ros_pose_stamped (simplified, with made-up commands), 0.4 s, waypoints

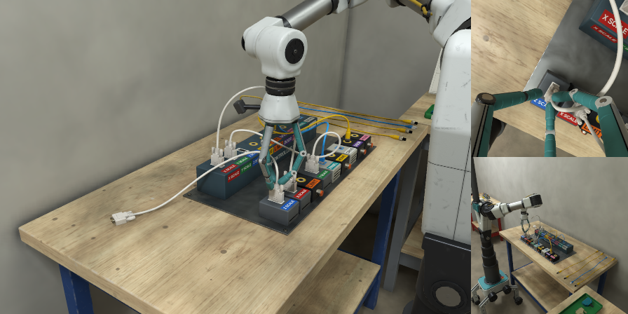R 387 -125 96, 1 -1 -100, 1 -100 1, 14, tips 0 -19 200, 8 6 198, -9 7 198. Base. Camera -21 609 532, 53 -74 -41, -82 -58 0
pose: {position: {x: 0.3872, y: -0.1250, z: 0.0965}, orientation: {x: 1.000, y: 0.003, z: 0.003, w: 0.003}}
gripper: {position: 0.0140}
thumb: {thumb_x: 0.0000, thumb_y: -0.0190, thumb_z: 0.1999}
index: {index_x: 0.0080, index_y: 0.0063, index_z: 0.1980}
middle: {middle_x: -0.0087, middle_y: 0.0067, middle_z: 0.1979}
base: {forward: 0.0000, left: 0.0000, turn_left: 0.000}

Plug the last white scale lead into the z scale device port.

pose: {position: {x: 0.3883, y: -0.1266, z: 0.0945}, orientation: {x: 1.000, y: 0.003, z: 0.001, w: 0.000}}
gripper: {position: 0.0482}
thumb: {thumb_x: 0.0000, thumb_y: -0.0224, thumb_z: 0.1999}
index: {index_x: 0.0300, index_y: 0.0165, index_z: 0.2021}
middle: {middle_x: -0.0314, middle_y: 0.0157, middle_z: 0.2026}
base: {forward: 0.0001, left: 0.0000, turn_left: 0.000}
